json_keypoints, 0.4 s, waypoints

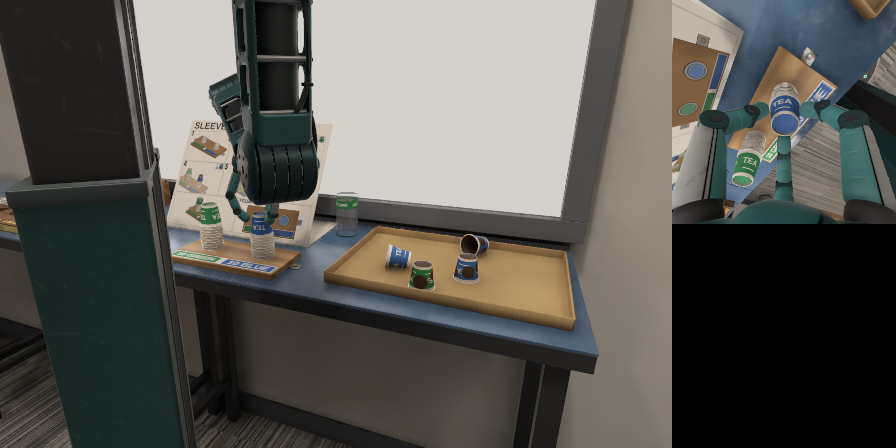R 101 309 105, 0 0 -100, -64 -77 0, 44, tips 0 -29 153, 27 15 152, -26 15 152. Base. Camera -27 -532 356, 31 90 -31, 94 -33 -1
{"arm": {"points": [101.1, 308.6, 225.1, 121.6, 333.4, 105.2, 80.5, 284.5, 105.1], "thumb": [0.0, -29.4, 152.6], "index": [26.6, 15.3, 152.2], "middle": [-26.5, 15.3, 152.2]}, "base": [0.0, 0.0, 0.000]}

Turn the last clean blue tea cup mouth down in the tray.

{"arm": {"points": [101.2, 308.7, 243.1, 122.0, 334.0, 123.1, 80.2, 284.1, 123.0], "thumb": [0.0, -30.9, 152.5], "index": [26.6, 15.2, 152.1], "middle": [-26.6, 15.2, 152.2]}, "base": [0.2, -0.1, 0.000]}
